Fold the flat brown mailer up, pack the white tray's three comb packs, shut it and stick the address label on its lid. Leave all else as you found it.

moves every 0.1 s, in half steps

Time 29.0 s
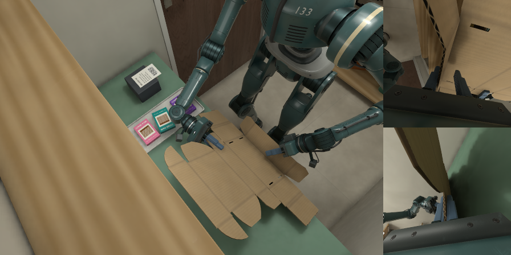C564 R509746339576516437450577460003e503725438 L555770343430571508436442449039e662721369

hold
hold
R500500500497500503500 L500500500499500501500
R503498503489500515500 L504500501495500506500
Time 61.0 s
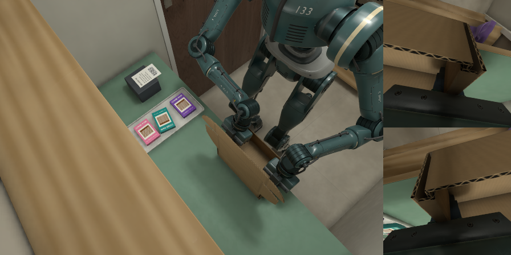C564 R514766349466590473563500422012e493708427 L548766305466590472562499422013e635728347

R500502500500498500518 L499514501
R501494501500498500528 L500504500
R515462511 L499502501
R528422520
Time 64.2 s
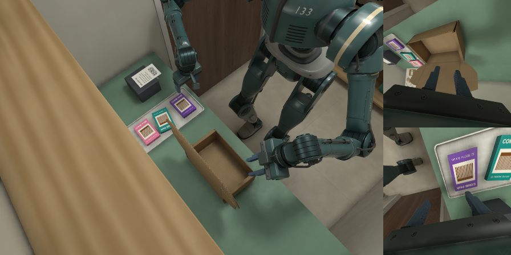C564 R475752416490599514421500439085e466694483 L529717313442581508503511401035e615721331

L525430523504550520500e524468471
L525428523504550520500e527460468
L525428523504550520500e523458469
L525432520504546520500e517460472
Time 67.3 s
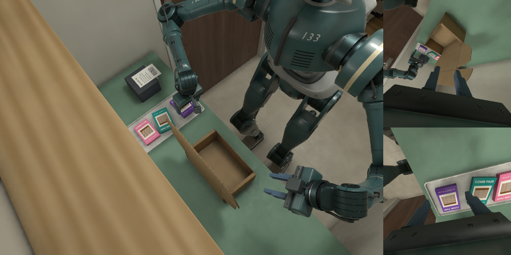C564 R475752391489599513422500438085e465694457 L538699294438569537458510410035e623710299

R467532546
R466540550
R473542538
R484542520
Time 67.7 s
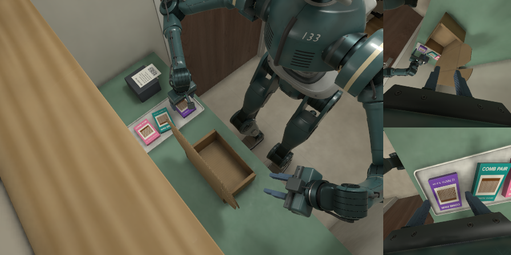C564 R469761400490599513422500438085e467693466 L538699294438569537458510410035e623710299

R495540506
R500538500
R500534500
R501520499
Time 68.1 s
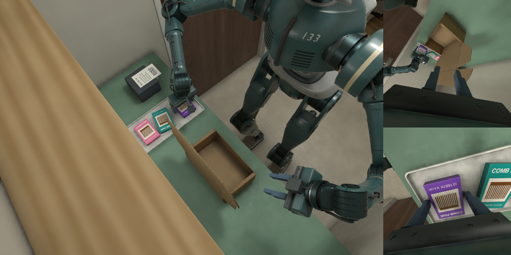C564 R468768401490599514422500438085e468696466 L538699294438569537458510410035e623710299

hold
hold
R500502500500500500497
hold
R500500500499500501497
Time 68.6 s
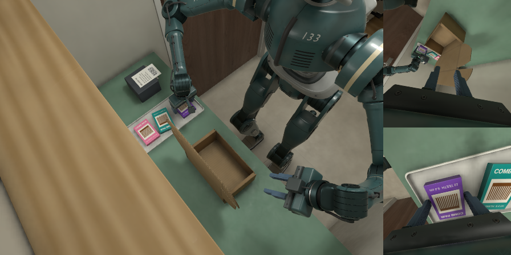C564 R468768401490599514422501438082e468697466 L538699294438569537458510410035e623710299

hold
R500502500500500500497
hold
R499502499500500500497
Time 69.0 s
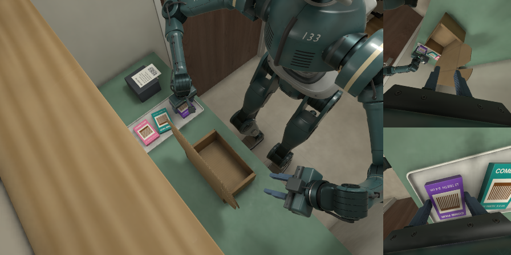C564 R469768401490599514422500437076e468697466 L538699294438569537458510410035e623710299

hold
R497500500499500501497
hold
R500502500500500500497
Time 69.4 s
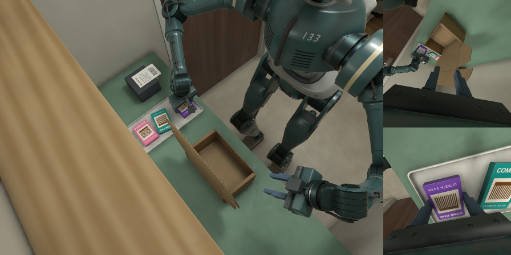C564 R468768401489599513422500437071e468697466 L538699294438569537458510410035e623710299

hold
hold
R500502500500500500497
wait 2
R501460496500496500500e492480500
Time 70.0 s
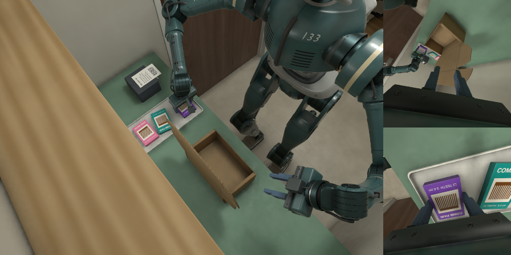C564 R468768401489599513422500437069e468697466 L538699294438569537458510410035e623710299

R507420487500490500500e486468495
R520410461501472501500e484476471
R535424437501454501500e484486444
R540440422500444500500
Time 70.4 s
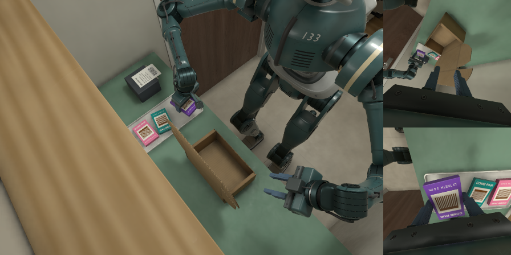C564 R474750391486598510440500420068e465692460 L538698294438569537458510410035e623710299

R544454418500438500500
R546468414500434500500
R550476407500430500500
R551488402500428500500e506492406
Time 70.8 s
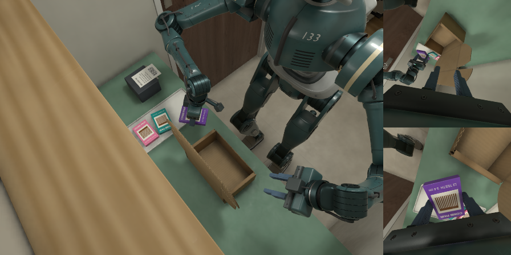C564 R484743372483598502487500401068e464691442 L538699294438569537458510410035e623710299

R551496402500430500500
R553498404500434500500
R555500401500438500500
R555502401500446500500
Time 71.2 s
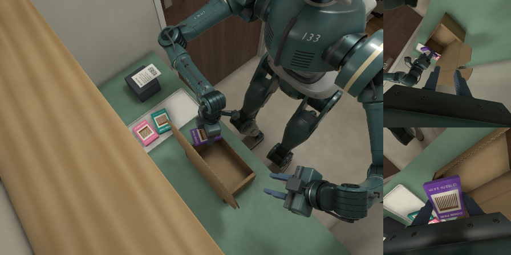C564 R494743353483599495529501404068e468690422 L538698294438569537458510410035e623710299

R555506401500452500500e540494414
R557506399497458500500e547492415
R557506402497464500500e553492418
R534504441500478500500
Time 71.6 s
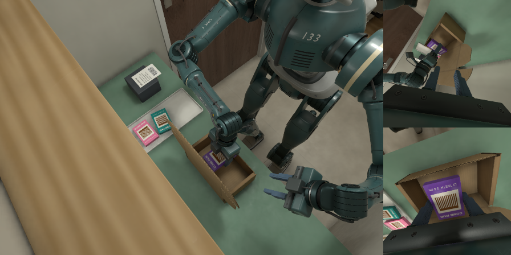C564 R507745330486598490560500420068e479688404 L538699294438569537458510410035e623710299

R512502478
hold
hold
hold
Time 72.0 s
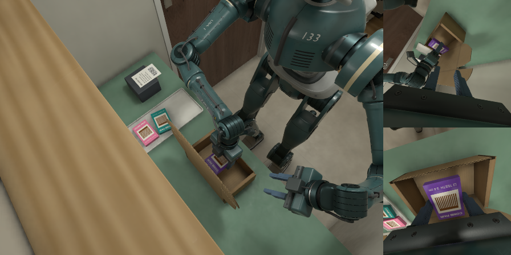C564 R507745329486598490561501421068e480688401 L538699294438569537458510410035e623710299

hold
R500500503
hold
hold
R499500501
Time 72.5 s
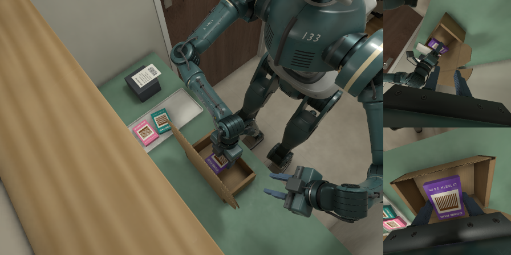C564 R507745329486598490561500421068e480688401 L538699294438569537458510410035e623710299

hold
hold
R497530497 L463488493502518507500
R494558495 L425476487502534513500e424468470
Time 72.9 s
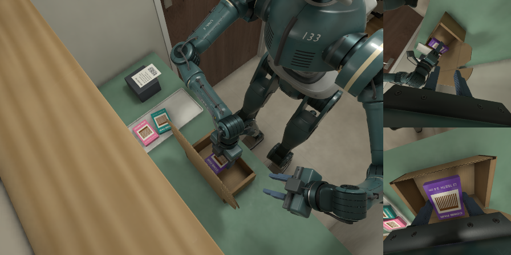C564 R507747329486598490561500421068e480689402 L536698293438568540453510412035e620709298

R491574495 L409470483502542516500e406456469
R493570496 L413470481500540517500e405450476
R497562497 L413470484502540518500e399442482
R497554497 L419474484502538516500e401440491
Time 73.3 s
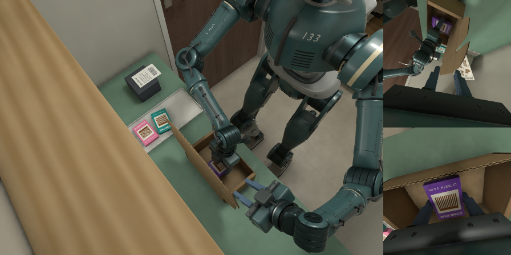C564 R506762328486599490561501421068e483696402 L516691290446560559428504431035e599698292

R496540499 L450484489500524511500
R499528501500500500518 L482492496
hold
R501502499
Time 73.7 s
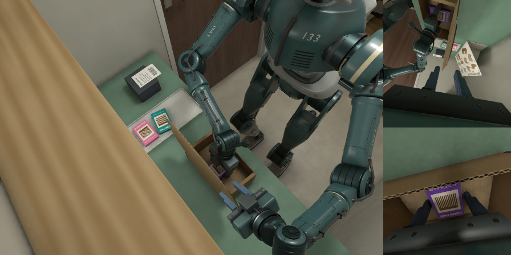C564 R505768328486599490561500421079e485699402 L510689288450557565420500439035e590693292

R499500499 L500502500
hold
hold
R501494501
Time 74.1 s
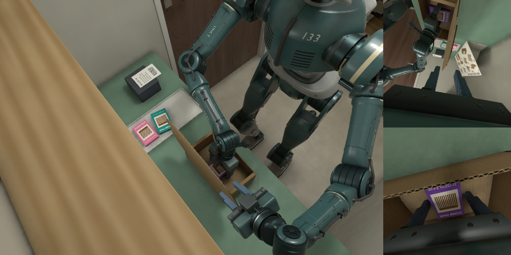C564 R505768328486599490561500421086e485699402 L510689288450557565421500439035e590693292

R501458501
R501418501
R502400504e473450502
R498408514500502500500
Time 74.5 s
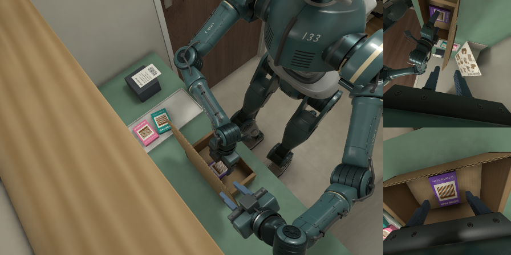C564 R506754329486598489561500421086e481693402 L510689288450557565421500439035e590693292

R483430536500506500500
R466458562500510500500
R453480585500516500500
R443494598500520500500
